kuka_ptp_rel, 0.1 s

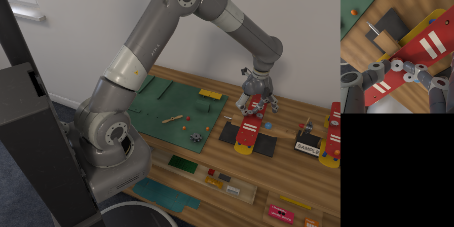R joints -13 41 -23 92 3 60 -19, 655 -34 929, 0 0 -100, 97 -25 0, 22, tips 0 -24 176, 30 107 171, 0 21 177, -30 98 174. Torso joints 773. Base. Camera -50 -518 1636, 40 63 -67, 84 -55 -2

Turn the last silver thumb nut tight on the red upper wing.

PTP_REL {A1 0.03, A2 0.01, A3 0.08, A4 -0.06, A5 -0.08, A6 0.04, A7 -0.17}
GRIP(22.7)
SET_thumb({thumb_x 0.0, thumb_y -2.6, thumb_z 0.5})
SET_middle({middle_x 0.0, middle_y 3.2, middle_z 0.5})
SET_ring({ring_x 0.0, ring_y 1.3, ring_z -0.6})
